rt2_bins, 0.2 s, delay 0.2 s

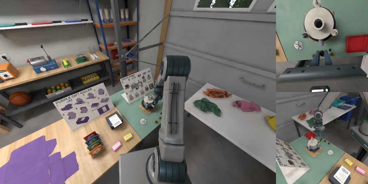R 533 -134 162, 1 0 -100, 47 -88 0, 15. Base. Camera 5 135 821, 72 -13 -68, -18 -98 0

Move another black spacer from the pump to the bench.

0 116 122 95 128 128 128 255 128 128 128
